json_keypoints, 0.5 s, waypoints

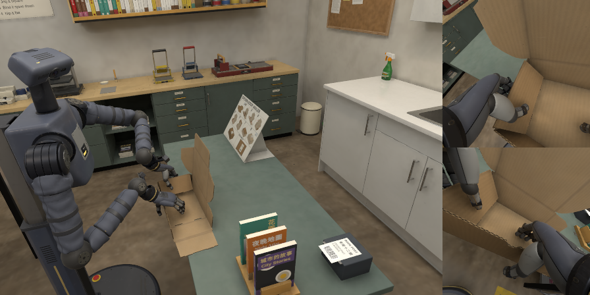R 398 -47 818, 3 13 -99, 100 1 3, 79, tips 15 0 124, 21 93 125, 4 95 125, -12 94 122, -28 94 107. L 427 97 852, 11 -25 -96, -63 -76 13, 35, tips 27 -28 124, 20 -81 125, 4 -74 124, -13 -77 122, -27 -78 110. Base. Camera 390 -1094 1664, 22 86 -47, 96 -28 -6
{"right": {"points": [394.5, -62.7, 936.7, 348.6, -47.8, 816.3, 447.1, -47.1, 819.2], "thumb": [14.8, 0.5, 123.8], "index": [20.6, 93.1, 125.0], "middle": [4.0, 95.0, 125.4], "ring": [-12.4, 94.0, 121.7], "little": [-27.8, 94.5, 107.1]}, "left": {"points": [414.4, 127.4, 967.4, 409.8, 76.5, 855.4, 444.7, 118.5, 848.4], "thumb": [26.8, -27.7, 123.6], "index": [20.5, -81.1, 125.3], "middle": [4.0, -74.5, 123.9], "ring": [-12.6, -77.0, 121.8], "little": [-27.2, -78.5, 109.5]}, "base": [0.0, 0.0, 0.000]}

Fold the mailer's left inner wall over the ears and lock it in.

{"right": {"points": [402.4, -65.0, 924.0, 347.9, -50.9, 807.9, 442.5, -50.9, 802.2], "thumb": [15.7, 1.6, 124.5], "middle": [0.9, 88.9, 127.3], "ring": [-12.5, 93.9, 121.7], "little": [-27.8, 94.6, 107.0]}, "left": {"points": [415.5, 130.0, 964.9, 415.1, 86.3, 851.6, 439.4, 115.1, 846.7], "thumb": [17.6, -51.5, 115.5], "index": [21.0, -65.9, 123.3], "middle": [4.0, -71.9, 123.9], "ring": [-12.6, -77.5, 121.8], "little": [-27.3, -78.7, 109.5]}}
